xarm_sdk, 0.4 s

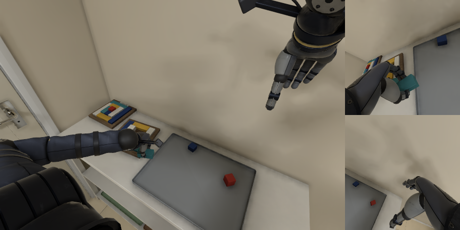R 506 55 1302, 0 0 -100, 100 0 0, 96, tips 15 -12 123, 21 106 124, 4 106 125, -13 107 122, -28 104 102. L 418 432 894, 1 1 -100, -86 -51 -1, 31, tips 15 -23 124, 24 -69 126, 6 -69 125, -10 -43 56, -22 -42 51. Base. Camera 118 52 1492, 62 47 -63, 60 -80 0
right.set_servo_cartesian([505.8, 54.9, 1302.4, -179.9, 0.0, 90.0])
right.set_gripper_position(850)
right.move_thumb(14.9, -12.0, 123.1)
right.move_index(21.1, 105.6, 124.2)
right.move_middle(3.9, 106.3, 125.3)
right.move_ring(-12.5, 106.7, 121.6)
right.move_little(-28.2, 104.4, 102.2)
left.set_servo_cartesian([417.9, 432.4, 893.7, -179.3, 0.0, -59.6])
left.set_gripper_position(275)
left.move_thumb(14.5, -23.1, 124.4)
left.move_index(23.9, -68.7, 125.6)
left.move_middle(5.9, -69.5, 124.9)
left.move_ring(-10.5, -42.5, 56.0)
left.move_little(-22.0, -41.7, 50.7)
base.move(0.0, 0.0, 0.0)

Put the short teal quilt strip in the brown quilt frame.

right.set_servo_cartesian([506.0, 54.8, 1302.3, -179.9, 0.0, 90.0])
left.set_servo_cartesian([441.8, 467.7, 893.0, -179.1, -0.1, -42.6])
left.set_gripper_position(143)
left.move_thumb(16.4, -34.5, 122.1)
left.move_index(23.1, -62.1, 124.2)
left.move_middle(5.7, -66.2, 123.8)
left.move_ring(-10.7, -42.8, 55.7)
left.move_little(-21.6, -41.6, 50.7)
